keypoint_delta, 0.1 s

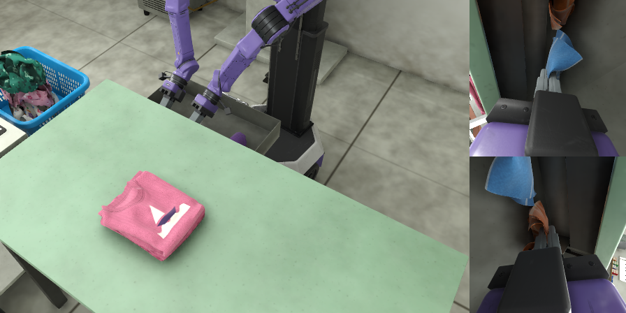R -284 1141 1185, -47 58 -66, -34 -81 -47, 6. L -169 1143 1113, -58 59 -57, 42 81 41, 6. Base. Camera 1835, 0 76 65, 100 0 0

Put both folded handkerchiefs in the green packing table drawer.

R508504503499500502502508505 L507504504501500501504508504 B500500500
